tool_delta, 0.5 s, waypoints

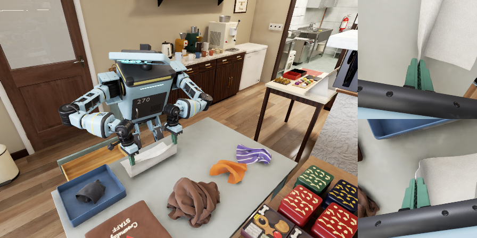R -244 735 775, 8 99 -9, -65 12 75, 2. L -23 736 955, 7 99 -9, -65 12 75, 3. Base. Camera 1649, 0 51 86, 100 0 0

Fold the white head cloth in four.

R497539488512500500499 L498539489513500500502 B500500500
